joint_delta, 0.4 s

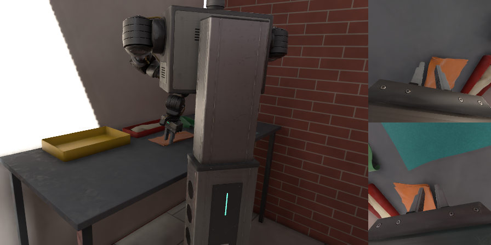R joints 81 24 -122 101 -40 -21 37, 498 -132 37, 19 22 -96, -81 -51 -28, 26. L joints 79 -4 -128 116 -75 -38 157, 360 85 37, 28 7 -96, 81 52 28, 27. Torso joints 805. Base. Camera -856 340 448, 93 -26 -25, -25 -97 4

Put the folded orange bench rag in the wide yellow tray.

R535484499498458554538504 L526536532528524536463503
